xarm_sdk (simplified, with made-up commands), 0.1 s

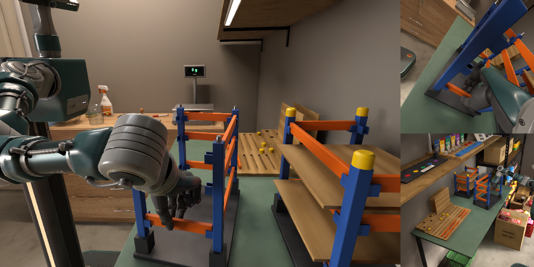R 549 -436 107, 2 4 -100, 24 97 4, 13, tips 15 33 124, 24 61 125, 6 61 125, -10 40 64, -22 40 58. Base. Camera 631 -792 400, -6 95 -31, 100 6 -2
arm.set_servo_cartesian([549.5, -435.6, 107.2, 177.6, 0.4, 166.0])
arm.set_gripper_position(118)
arm.move_thumb(14.8, 32.9, 124.4)
arm.move_index(23.6, 61.2, 125.1)
arm.move_middle(6.2, 61.2, 125.3)
arm.move_ring(-10.1, 40.3, 63.7)
arm.move_little(-21.9, 39.7, 58.0)
base.move(0.0, 0.0, 0.0)

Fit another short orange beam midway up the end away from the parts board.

arm.set_servo_cartesian([549.7, -435.6, 115.2, 177.6, 0.4, 166.0])
arm.move_thumb(14.7, 33.1, 124.3)
arm.move_index(23.6, 61.3, 125.1)
arm.move_middle(6.1, 61.3, 125.3)
arm.move_ring(-10.1, 40.3, 65.3)
arm.move_little(-21.7, 39.7, 58.1)
base.move(-0.1, 0.0, 0.0)
